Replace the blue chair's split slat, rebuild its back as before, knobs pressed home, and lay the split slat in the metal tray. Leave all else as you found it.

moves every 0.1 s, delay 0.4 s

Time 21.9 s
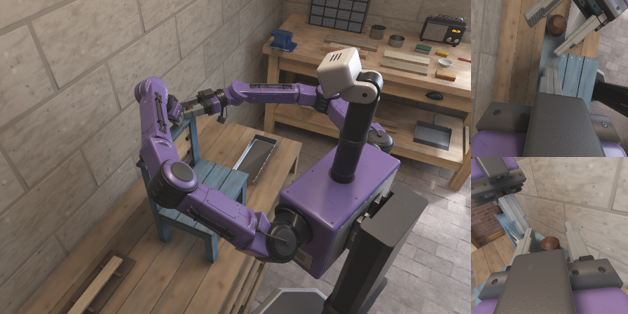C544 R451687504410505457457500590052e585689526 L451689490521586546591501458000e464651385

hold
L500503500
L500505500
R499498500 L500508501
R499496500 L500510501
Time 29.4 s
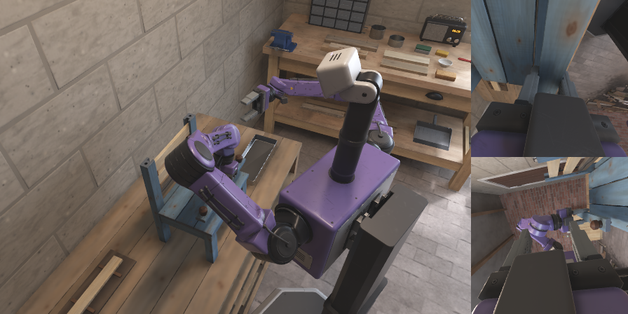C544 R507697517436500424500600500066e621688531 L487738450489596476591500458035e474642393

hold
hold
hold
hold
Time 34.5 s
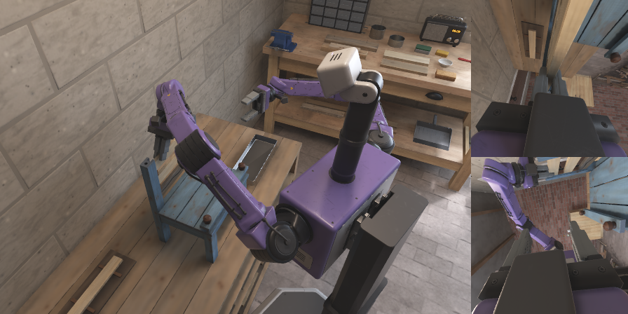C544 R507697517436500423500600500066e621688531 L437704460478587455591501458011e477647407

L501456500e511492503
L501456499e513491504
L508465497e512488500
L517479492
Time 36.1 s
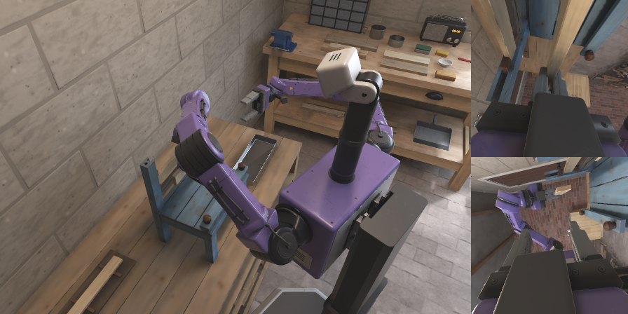C544 R507697517436500423500600500066e621688531 L459713450478586454591501458011e478639396

L514542494e492515511
L507529497
L503517499
hold
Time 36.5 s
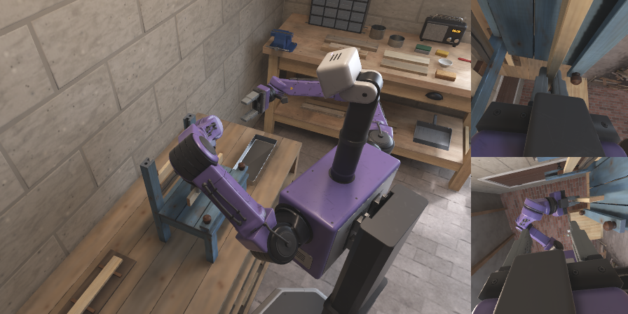C544 R507697517436500423500600500066e621688531 L468733446478586454591501458011e474644399

hold
hold
L500500499
hold
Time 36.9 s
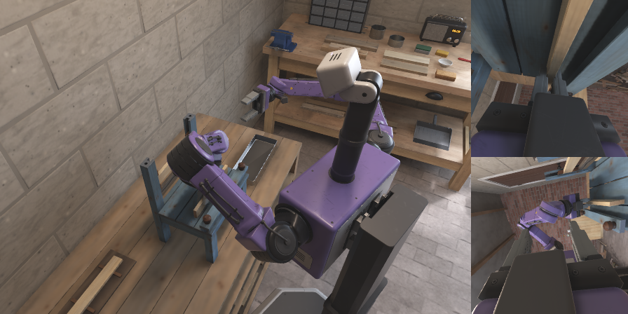C544 R507697517436500423500600500066e621688531 L471743445478586455591500458011e473648402

L500500499500500500517
hold
L500500500
hold
L500499500
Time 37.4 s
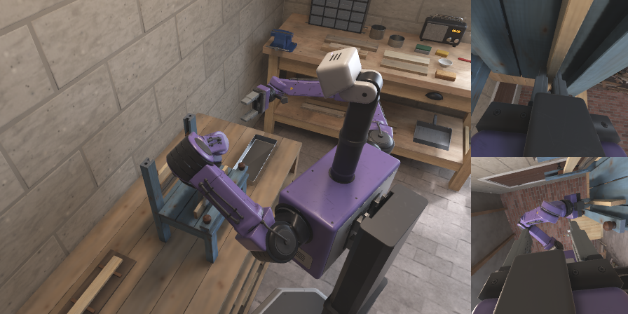C544 R507697517436500423500600500066e621688531 L471744445479587455591501458011e473648402

L500492500
L499483500
L495472502
L489465505
L479458510499500501500e506490492
L471454513498500501500e506492495
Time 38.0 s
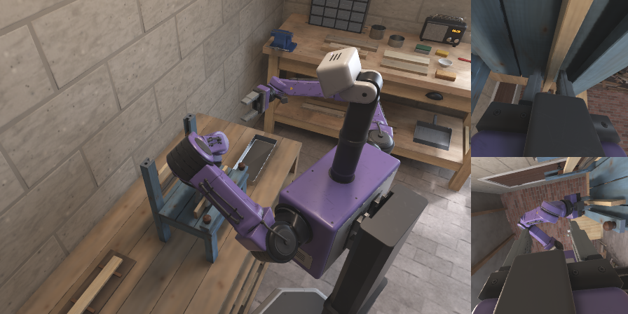C544 R507697517436500423500600500066e621688531 L471743445479587455591500458028e473647401

L465450516e506494499
L463450516498500501500e507494503
L460451518498500501500e507497508
L458455519498500501500e506502514
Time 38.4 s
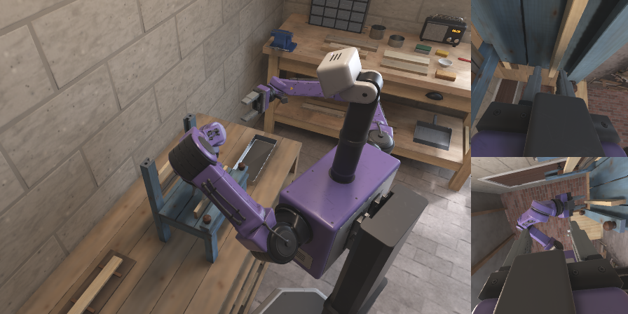C544 R507697517436500423500600500066e621688531 L467731447478586455591501458028e475643398

L455464521498500501500e503510520
L454473521e500516524
L460485518498500501500
L468492514
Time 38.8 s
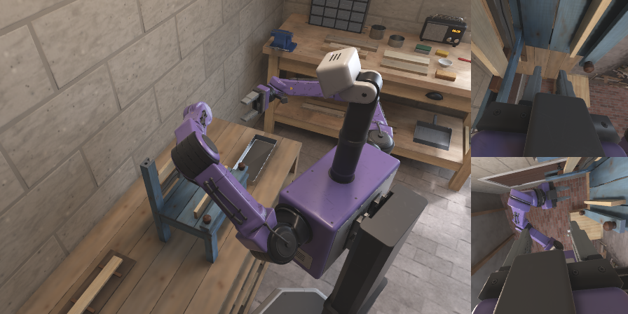C544 R507697517436500423500600500066e621688531 L456716451478585453591500458028e477641399

L481498508
hold
hold
hold
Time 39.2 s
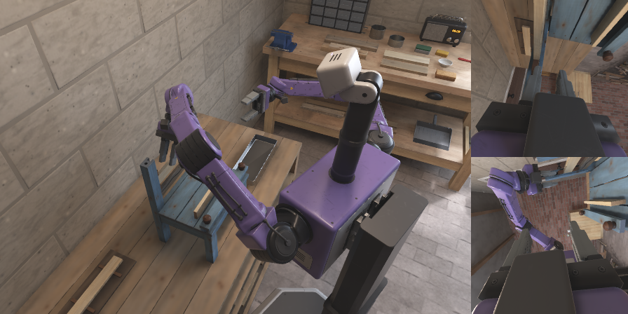C544 R507697517436500423500600500066e621688531 L440705459478584451591500458028e478647407

hold
hold
L499505497
L497511493
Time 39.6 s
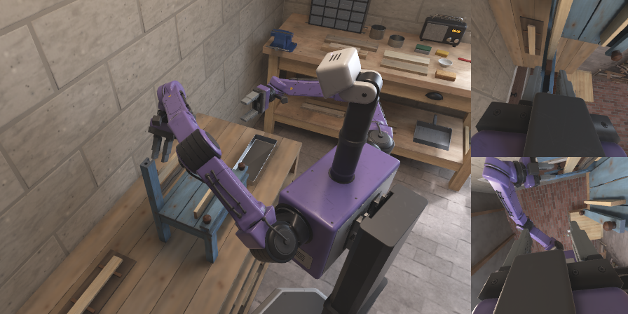C544 R507697517436500423500600500066e621688531 L436705460477584451591500458028e477648409

L495518489
L494521487
L494521487
L495517489
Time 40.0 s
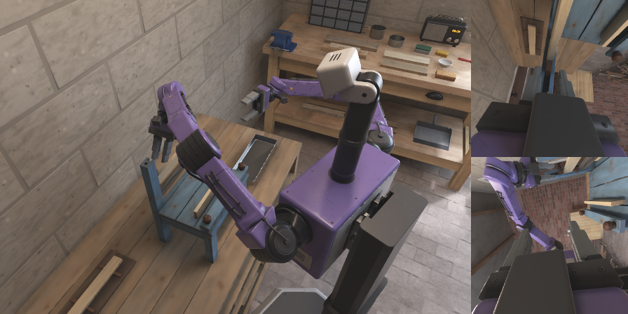C544 R507697517436500423500600500066e621688531 L436706460477584451591500458028e477648409

L497511493
hold
hold
hold
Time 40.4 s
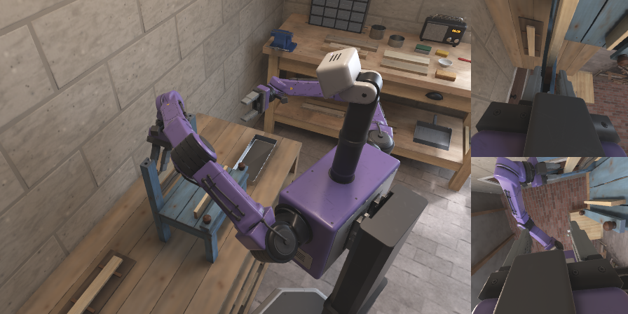C544 R507697517436500423500600500066e621688531 L434712456477584451591500458028e474649406

L500500500500500500472
hold
hold
hold
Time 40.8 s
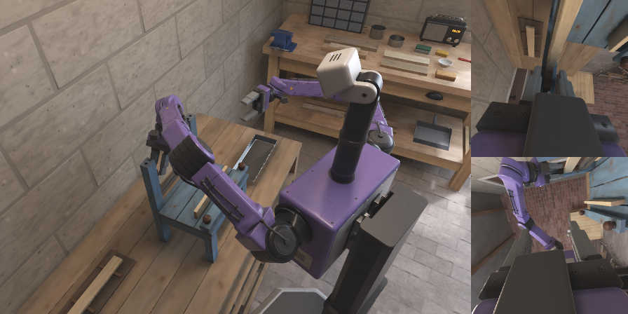C544 R507697517436500423500600500066e621688531 L434714455477584451591500458028e473649404

L500499501
L503498507
L507497512
L512497511e504501507
L517498504
L524502492
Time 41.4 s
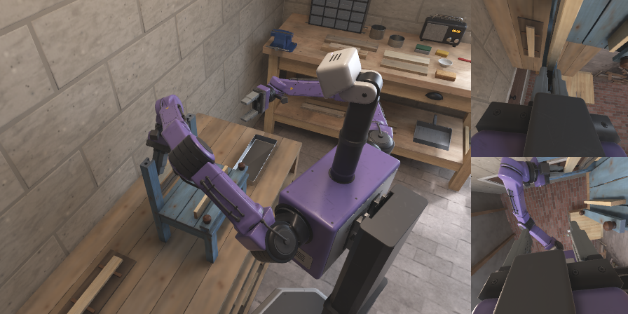C544 R507697517436500423500600500066e621688531 L434714455477584451591500458011e473649404

L529510483
L529527480500500500500
L526545481e491503490
L520559485e486514498
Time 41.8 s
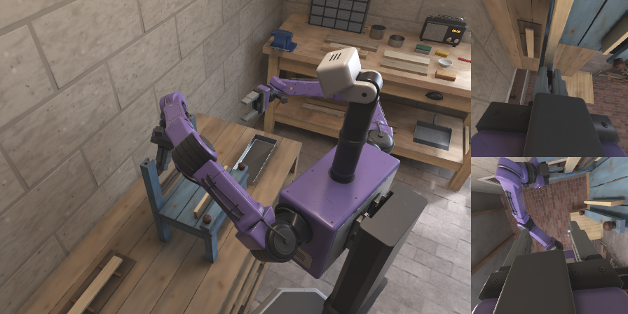C544 R507697517436500423500600500066e621688531 L439714457477584451591501458011e475649406

L516565489e485521503
L511561492e487522507
L508552494e490521508
L505537497e493516507
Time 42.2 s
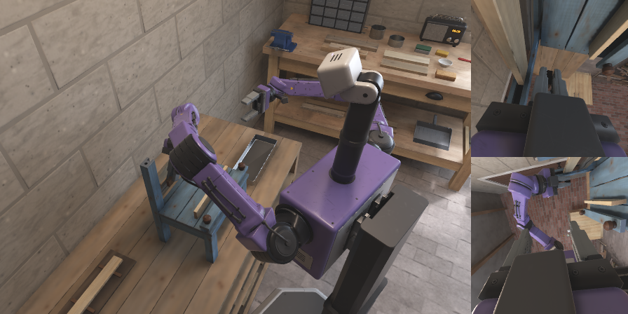C544 R507697516436500423500600500066e621688531 L447723451476584451591501458011e474646402

L503524499
L501512500
L500505500
hold
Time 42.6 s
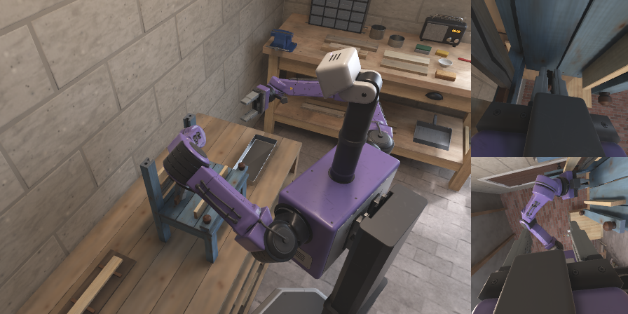C544 R507697517436500423500600500066e621688531 L451743449477584450591500458011e470653404

hold
L500500500500500500517
hold
hold
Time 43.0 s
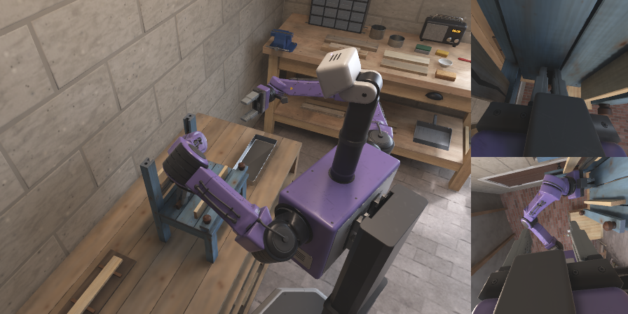C544 R507697517436500423500600500066e621688531 L451747449477584451591501458011e469656405

hold
L500499500
L502492504
L504485509501500500500
L505478514503500498500
L504474517507500497500
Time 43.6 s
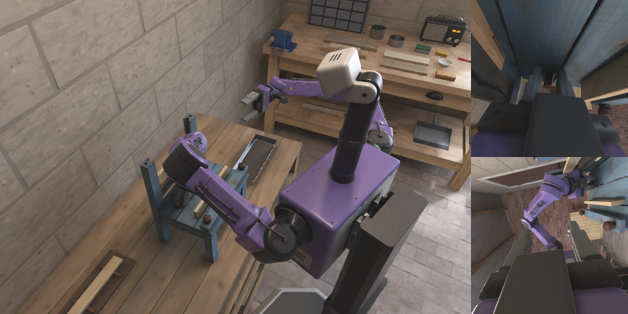C544 R507697517436500423500600500066e621688531 L451747449477584451591500458028e469656405

L502469520512500494500
L501466523517500492500e492491475
L500463526520500490500
L500461527522500490500
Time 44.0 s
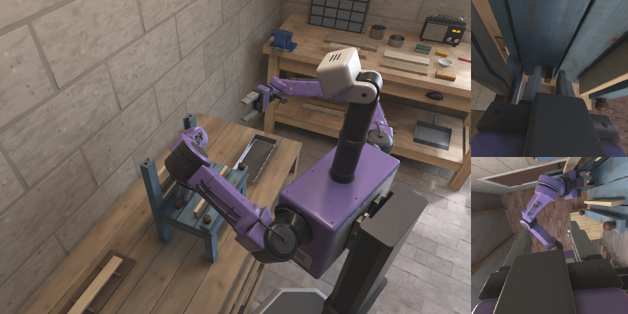C544 R507697517436500423500600500066e621688531 L453741453478585453591500458028e470654405

L499460528522500490500
L500459528522500490500
L500459528522500489500
L500459528522500489500e491503480
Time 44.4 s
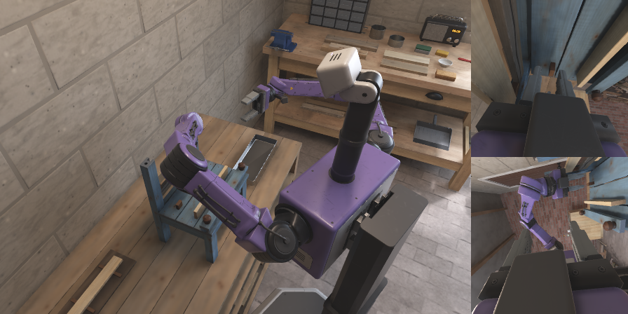C544 R507697517436500423500600500066e621688531 L453731460485594469591500458028e469651399

L500460529522500490500e491506484
L500462530522500490500
L499467534522500490500
L499473537522500490500
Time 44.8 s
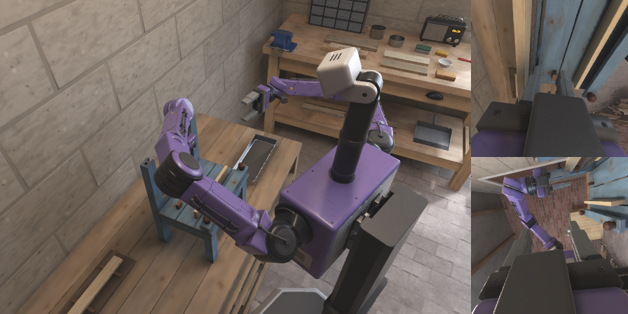C544 R507697517436500423500600500066e621688531 L453718469497600494591500458028e466650391

L499485540521501490500
L499495539520500490500
L498503531517500492500
L498507520513500494500
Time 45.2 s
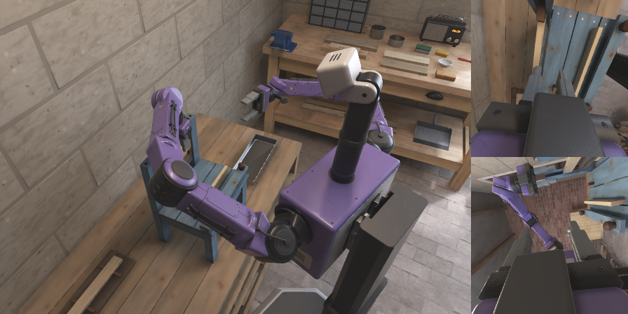C544 R507697517436500423500600500066e621688531 L452705479508598519591501458028e464652387

L499507510508500497500
hold
L501501501
hold
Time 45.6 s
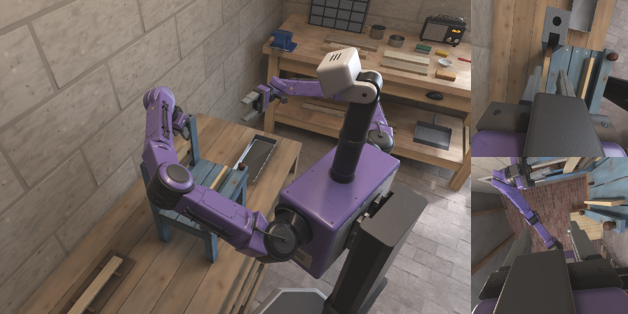C544 R507697517436500423500600500066e621688531 L452704492519589541591500458028e461658388

hold
hold
L502506502
L503512506500500499500
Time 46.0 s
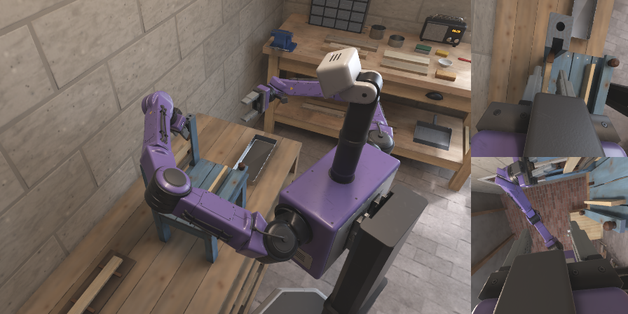C544 R507697517436500423500600500066e621688531 L452705493520588544591501458028e460659387

L506519510
L506522512
L506521511
L504519509
L503512505
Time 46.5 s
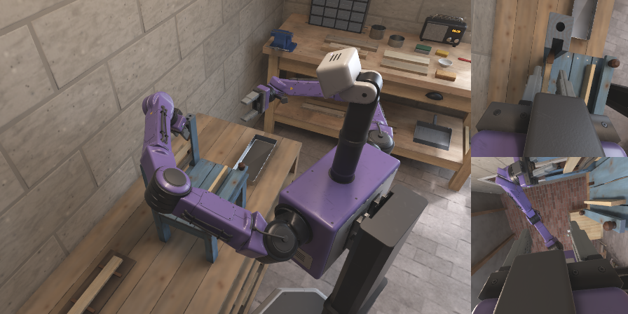C544 R507697516436500423500600500066e621688531 L452707494520588544591500458028e460660389

hold
hold
L500500500
hold
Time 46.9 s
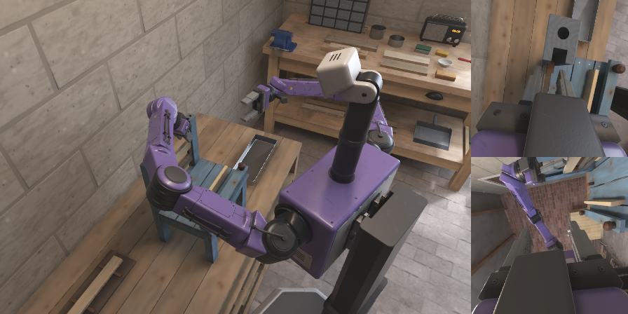C544 R507697517436500423500600500066e621688531 L454713497521588544591500458028e460662391

hold
L500500500500500500472
hold
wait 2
L498499496
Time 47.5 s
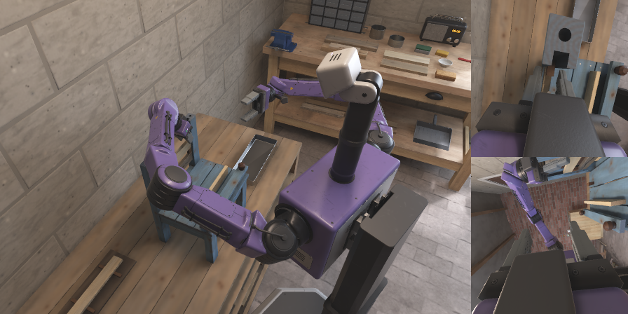C544 R507697517436500423500600500066e621688531 L454715498520588544591500458028e460662392

L495497489
L497496484e495501483
L503496483
L515499485
L527504488
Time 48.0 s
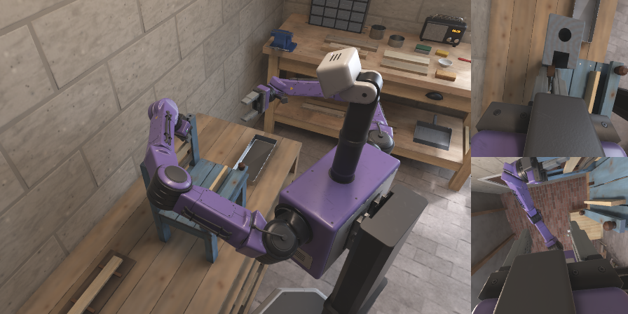C544 R507697517436500423500600500066e621688531 L454715498520588544591500458011e459662391

L533518489500500500500
L533537491
L527554492
L521564494e493517502
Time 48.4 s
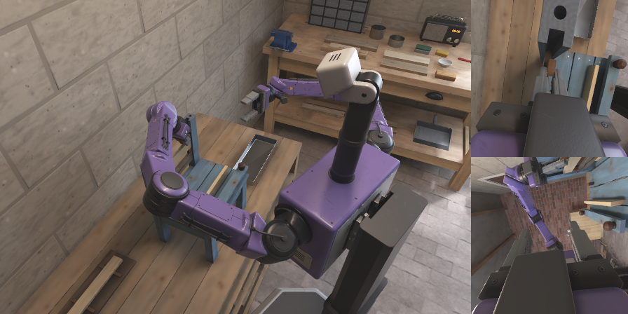C544 R507697517436500423500600500066e621688531 L455714493520587544591500458011e458662386

L515563495e493520505
L512557497e494519507
L508545498e496515507
L505531499
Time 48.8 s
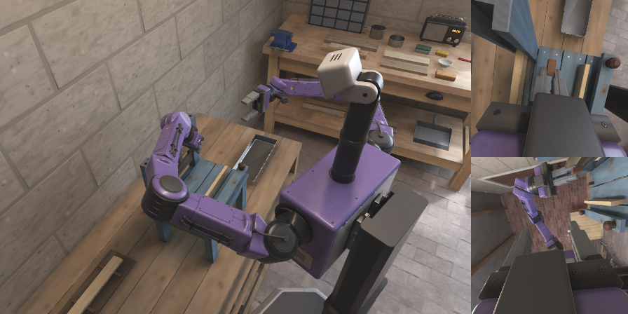C544 R507697517436500423500600500066e621688531 L465723490520588544591500458011e458661383

L501518499
hold
hold
hold
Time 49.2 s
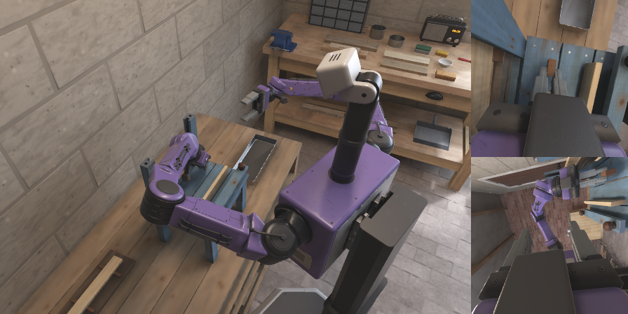C544 R507697517436500423500600500066e621688531 L470743489521588544591500458011e456668385

L500500500
hold
L500500500500499500517
hold
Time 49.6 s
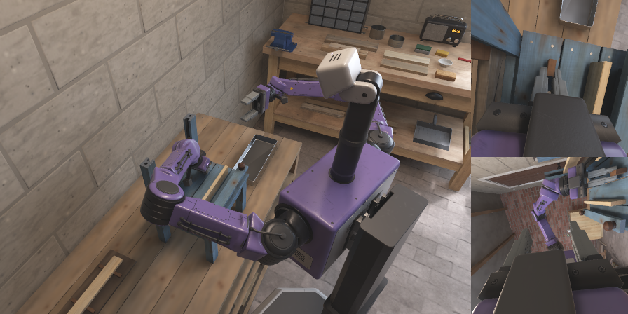C544 R507697517436500423500600500066e621688531 L470747489520587544591500458011e455669386

hold
hold
L500499499
L499493496
L496485493
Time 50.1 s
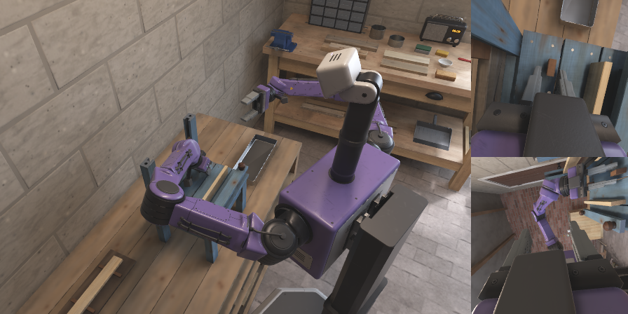C544 R507697517436500423500600500066e621688531 L470747489520587544591500459028e455669386

L494477490497500501500
L492473489494500503500
L490468488488501506500
L488465488484500508500
L487461488481500509500e516472515
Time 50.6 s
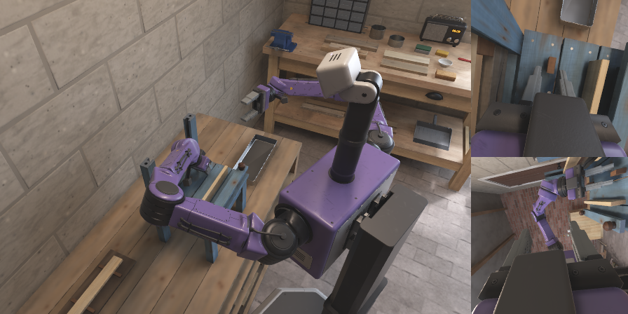C544 R507697517436500423500600500066e621688531 L469744487520588544591500459028e456667384

L485460487479500509500e518473519
L485459486478500510500e520475522
L484458486478500510500
L484459486478500510500
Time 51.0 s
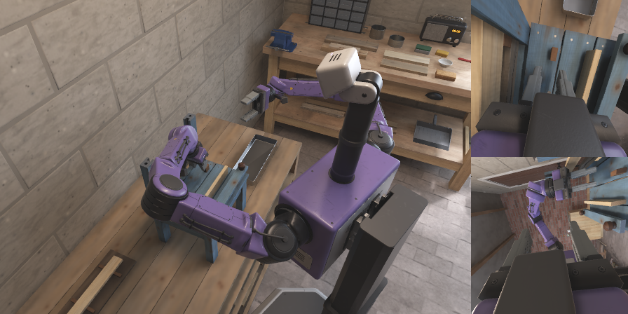C544 R507697517436500423500600500066e621688531 L465733483513595530591501459028e459659385

L482461485478500510500
L479467483478500510500
L474473480478500510500
L468483476479500510500
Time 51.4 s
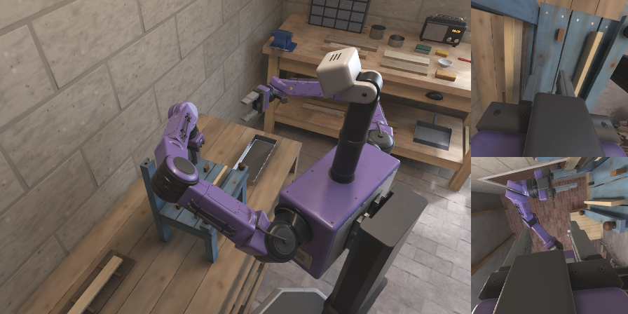C544 R507697517436500423500600500066e621688531 L461721479504600509591500458028e464653390

L464490473479500510500
L462496472479500510500e506505516
L463498473480500509500
L469499477484500508500
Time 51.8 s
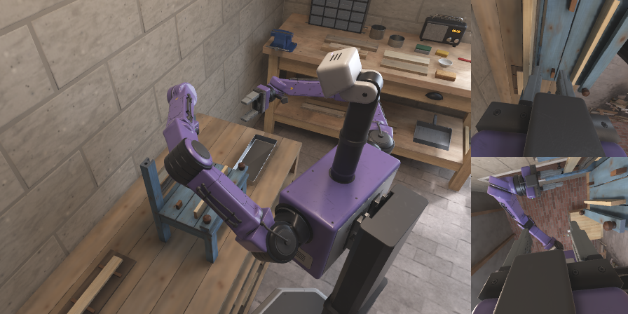C544 R507697517436500423500600500066e621688531 L454710473493599484591500458028e472647399

L477499483488500506500
L487499490493500504500
hold
hold
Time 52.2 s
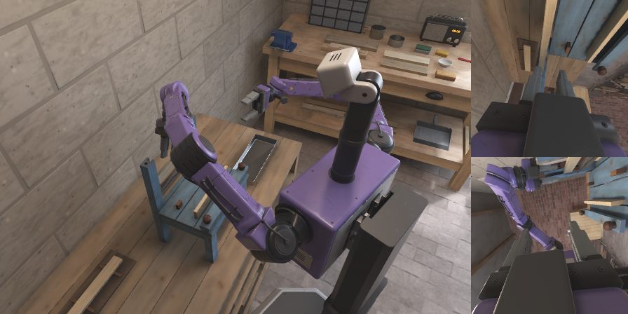C544 R507697517436500423500600500066e621688531 L442708464483591462591500459028e475648404

hold
L499508500500501500500
L499517500
L499525499
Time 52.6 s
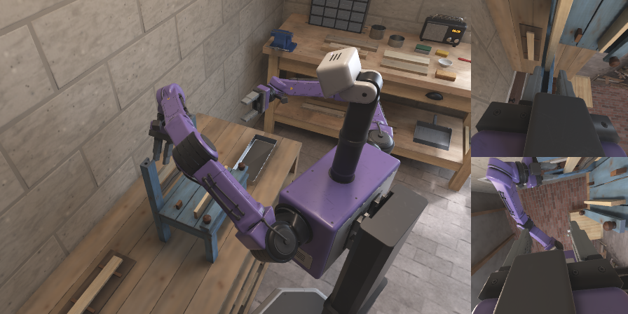C544 R507697517436500423500600500066e621688531 L437708460479587455591500459028e475649407

L499528499
L499526499
L500522500
L500515500e495508501
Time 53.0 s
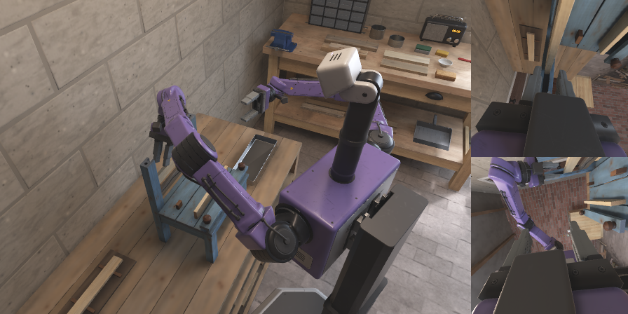C544 R507697517436500423500600500066e621688531 L437712460479587455591500458028e474650407

hold
hold
hold
hold
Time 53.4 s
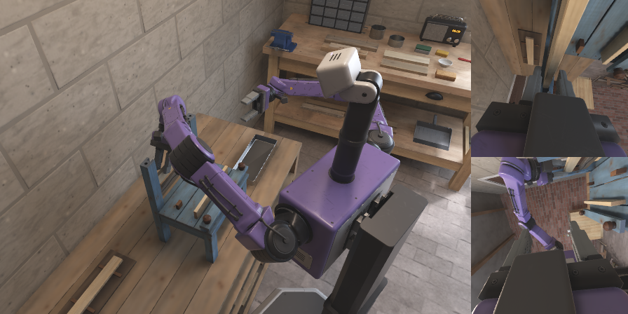C544 R507697517436500423500600500066e621688531 L437720460479587455591500458028e473653407

L501500500500500500472
hold
hold
hold
L500496500
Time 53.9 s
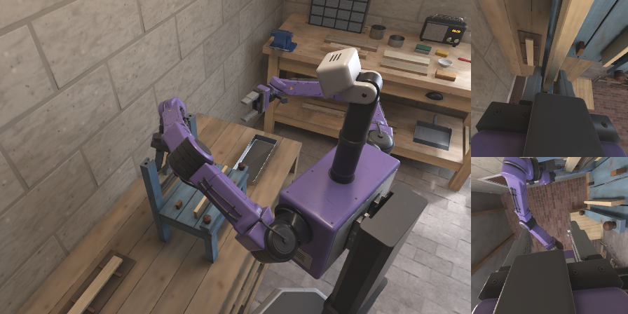C544 R507697517436500423500600500066e621689531 L437721460479587455591500458026e472653407

L500490500
L500479500
L500467500
L500456500
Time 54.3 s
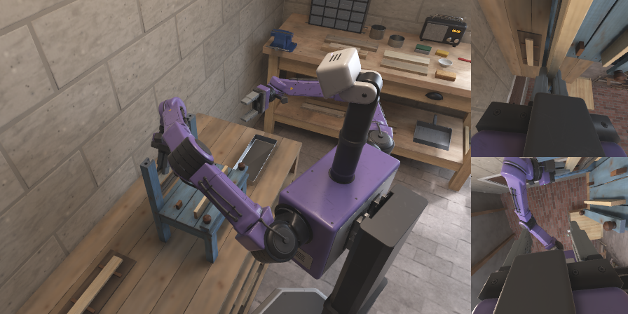C544 R507697517436500423500600500066e621689531 L437721460479587455591500458011e472653407

L500449500
L500445500e513486500
L500444500e514487502
L501448500e513489504
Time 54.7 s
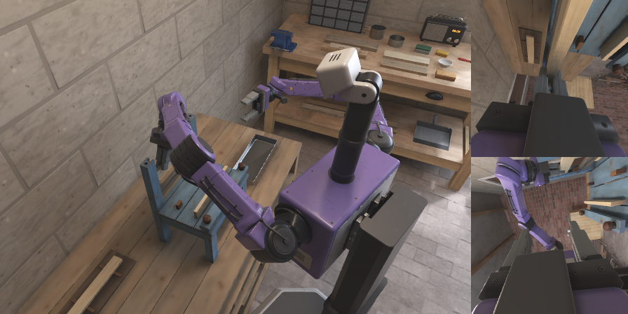C544 R507697517436500423500600500066e621689531 L437714460479587455591500458011e474651407

L502456499
L508469496
L516483492
L524501488
